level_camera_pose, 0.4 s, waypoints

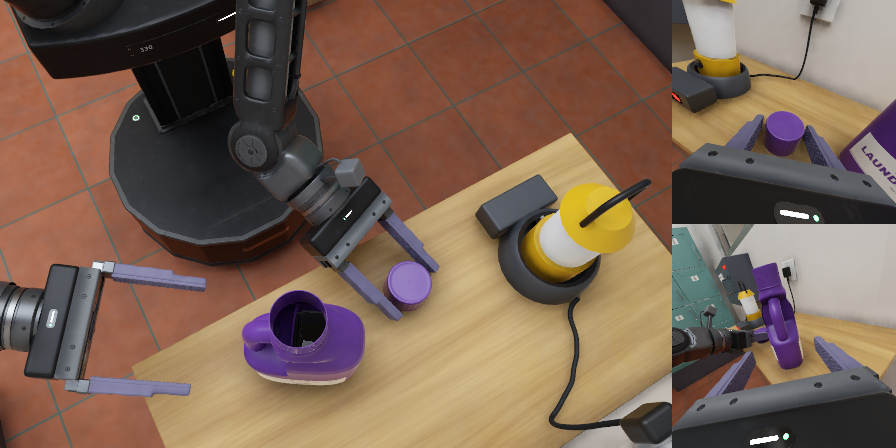R -144 585 100, 97 25 -5, -6 3 -100, 100. L 114 663 175, 70 44 -56, -63 0 -78, 69. Camera 687, 3 93 37, 100 -3 0
R464646275597525495494503400100 L528666294570544444437500422069

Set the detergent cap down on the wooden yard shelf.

L527664295570544443437500422092
